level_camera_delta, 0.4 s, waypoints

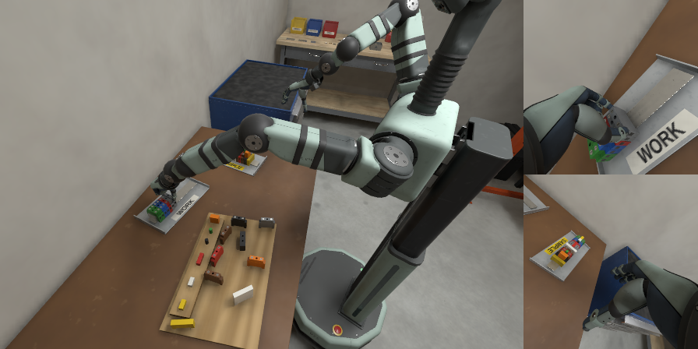R 151 440 887, 0 100 0, -82 0 58, 81, tips 13 -10 103, 18 89 104, 3 89 105, -11 90 102. L -302 660 590, 3 100 4, 89 0 -45, 24, tips 12 -14 104, 12 -63 105, 5 -38 53, -9 -36 47. Base. Camera 718, 3 68 74, 100 -5 0

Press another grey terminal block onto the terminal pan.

R500500500 L500510499500500500485t501486497i502514497m500500500r500500500 B500500500
